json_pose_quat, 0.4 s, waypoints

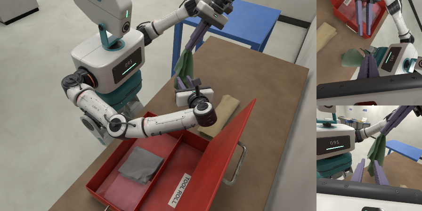R 430 17 298, -67 68 -31, 71 70 0, 30. L 391 118 385, -29 -46 -84, -60 -59 54, 3. Base. Camera 711 -583 904, -36 54 -76, 82 57 1
{"right": {"position": [0.430, 0.017, 0.298], "rotation": [0.542, -0.313, -0.746, -0.228], "gripper": 0.030}, "left": {"position": [0.391, 0.118, 0.385], "rotation": [0.280, 0.891, -0.353, -0.051], "gripper": 0.003}, "base": [0.000, 0.000, 0.000]}

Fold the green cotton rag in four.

{"right": {"position": [0.429, 0.017, 0.298], "rotation": [0.543, -0.314, -0.744, -0.230]}, "left": {"gripper": 0.000}, "base": [0.000, 0.000, 0.001]}
